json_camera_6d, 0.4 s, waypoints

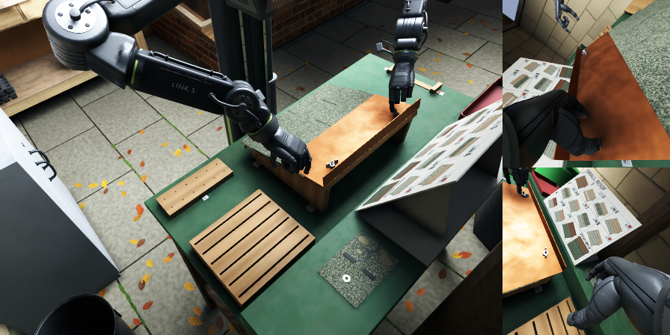R 88 -1 746, 8 65 76, 94 20 -27, 41, tips 13 3 105, 13 76 105, 5 36 62, -8 34 56, -18 33 50. L 426 -191 994, 20 73 65, 42 -66 62, 27, tips 13 -13 104, 14 -68 105, 5 -36 63, -8 -34 55, -18 -32 50. Base. Camera 1625, -8 -64 -76
{"right": {"position": [0.088, -0.001, 0.746], "rotation": [0.326, -0.735, 0.594, 0.942, 0.202, -0.267], "gripper": 0.041, "thumb": [0.013, 0.003, 0.105], "index": [0.013, 0.076, 0.105], "middle": [0.005, 0.036, 0.062], "ring": [-0.008, 0.034, 0.056], "little": [-0.018, 0.033, 0.050]}, "left": {"position": [0.426, -0.191, 0.994], "rotation": [-0.886, -0.148, 0.439, 0.418, -0.662, 0.622], "gripper": 0.027, "thumb": [0.013, -0.013, 0.104], "index": [0.014, -0.068, 0.105], "middle": [0.005, -0.036, 0.063], "ring": [-0.008, -0.034, 0.055], "little": [-0.018, -0.032, 0.050]}, "base": [0.000, 0.000, 0.000]}

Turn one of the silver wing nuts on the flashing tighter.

{"right": {"position": [0.087, -0.001, 0.746], "rotation": [0.326, -0.735, 0.594, 0.942, 0.202, -0.267], "gripper": 0.040, "thumb": [0.013, 0.003, 0.105], "index": [0.013, 0.076, 0.105], "middle": [0.005, 0.036, 0.063], "ring": [-0.008, 0.034, 0.056], "little": [-0.018, 0.033, 0.050]}, "left": {"position": [0.437, -0.193, 0.993], "rotation": [-0.887, -0.146, 0.437, 0.416, -0.663, 0.622], "gripper": 0.025, "thumb": [0.013, -0.013, 0.105], "index": [0.013, -0.063, 0.105], "middle": [0.006, -0.036, 0.062], "ring": [-0.008, -0.034, 0.055], "little": [-0.018, -0.033, 0.050]}, "base": [0.000, 0.000, 0.000]}
